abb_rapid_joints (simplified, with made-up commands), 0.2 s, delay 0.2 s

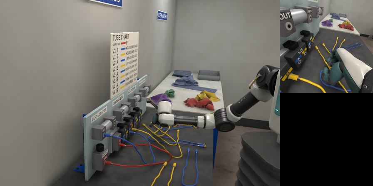R joints 13 35 75 -13 -81 122, 435 -629 923, 41 -25 -88, -46 -89 4, 9, tips 18 30 106, 17 65 108, 7 43 74, -10 40 66, -22 39 59. Torso joints 425. Base. Camera 633 764 1510, -8 -96 -26, -100 7 3
MoveAbsJ [13.5,35.3,74.7,-12.5,-81.3,121.6], v10, fine, tool0;
g_MoveTo 9.4;
Set_thumb [17.8,29.7,106.1];
Set_index [17.5,65.0,107.7];
Set_middle [6.7,43.2,73.7];
Set_ring [-9.7,40.1,66.0];
Set_little [-21.6,38.9,59.3];
Set_torso [424.7];
Set_base [0.0,0.0,0.0];

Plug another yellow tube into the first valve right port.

MoveAbsJ [12.1,36.3,75.3,-11.7,-82.3,123.0], v30, fine, tool0;
g_MoveTo 9.5;
Set_thumb [17.7,29.0,106.5];
Set_index [17.4,65.4,107.3];
Set_middle [6.7,43.2,73.3];
Set_ring [-9.8,40.0,65.8];
Set_little [-21.1,39.0,59.1];
Set_base [0.0,-0.1,0.0];
